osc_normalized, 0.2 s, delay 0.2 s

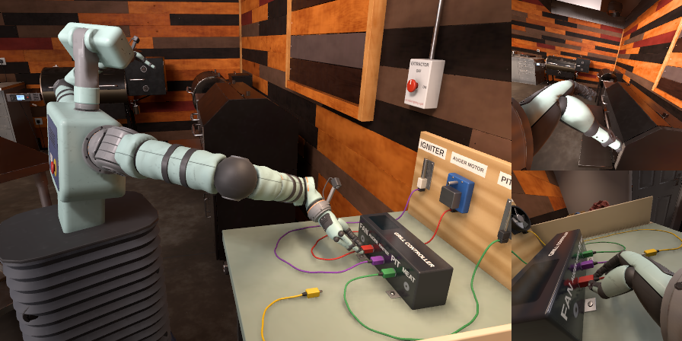R 520 -601 45, 59 -58 -56, -73 -68 -6, 0, tips 14 38 101, 12 59 107, 6 38 53. L 386 457 434, 86 6 -50, -4 -98 -18, 81, tips 13 10 103, 18 -89 104, 3 -89 105. Base. Camera -113 -1074 527, 53 77 -35, 83 -56 -1

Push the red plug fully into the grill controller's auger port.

[-0.012, -0.002, -0.005, 0.000, 0.000, 0.000, 1.00, -0.002, 0.006, -0.006, 0.000, 0.000, 0.000, 0.000, 0.000, 0.000, 0.010, -0.002, -0.002, 0.000, 0.000, 0.000, -1.00, 0.000, 0.000, 0.000, 0.000, 0.000, 0.000, 0.000, 0.000, 0.000, 0.002, 0.000, 0.001]
